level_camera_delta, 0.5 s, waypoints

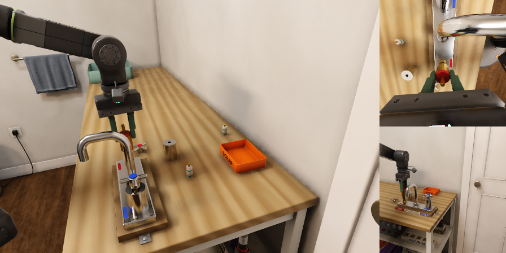R -196 306 591, 0 100 1, -91 0 -41, 34. Camera 1262, -2 44 90, 100 5 0

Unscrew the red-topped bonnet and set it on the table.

R499465500500500500466
